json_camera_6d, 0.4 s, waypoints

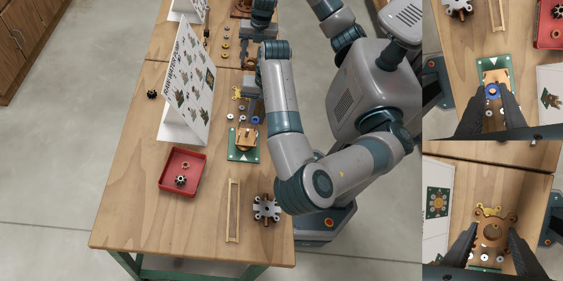R 155 -304 1143, -6 55 83, 99 10 0, 56. L 142 -69 950, -6 56 83, -99 -10 0, 27. Base. Camera 944, 6 -55 -83
{"right": {"position": [0.155, -0.304, 1.143], "rotation": [0.083, -0.828, 0.554, 0.995, 0.102, 0.003], "gripper": 0.056}, "left": {"position": [0.142, -0.069, 0.950], "rotation": [-0.086, 0.822, -0.562, -0.995, -0.102, 0.002], "gripper": 0.027}, "base": [0.000, 0.000, 0.000]}

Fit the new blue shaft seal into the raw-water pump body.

{"right": {"position": [0.155, -0.304, 1.142], "rotation": [0.083, -0.828, 0.554, 0.995, 0.101, 0.002], "gripper": 0.046}, "left": {"position": [0.131, -0.053, 1.025], "rotation": [-0.081, 0.826, -0.557, -0.995, -0.100, -0.003], "gripper": 0.000}, "base": [0.000, 0.000, 0.000]}
